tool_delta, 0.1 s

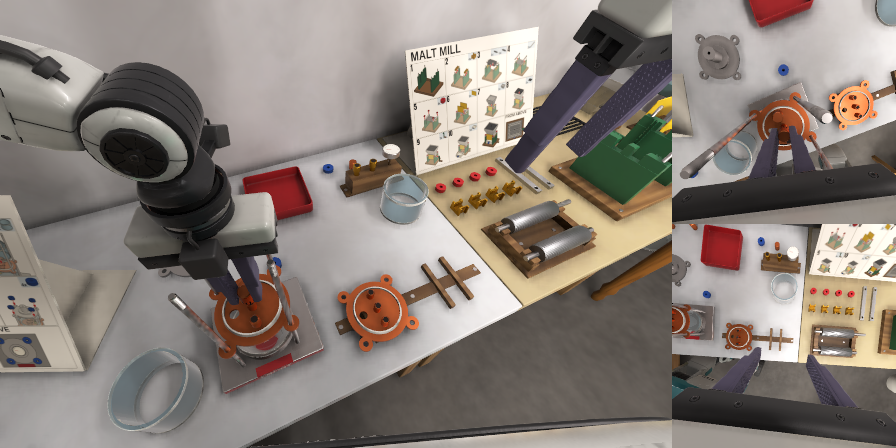R 255 204 276, -5 99 13, 94 0 33, 83. L -127 365 174, 0 100 0, 99 0 15, 20. Base. Head -4 51. Camera 522, 0 78 63, 100 0 0

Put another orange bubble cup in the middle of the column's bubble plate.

R500500500500500500500 L500499513500500500494 B500500500
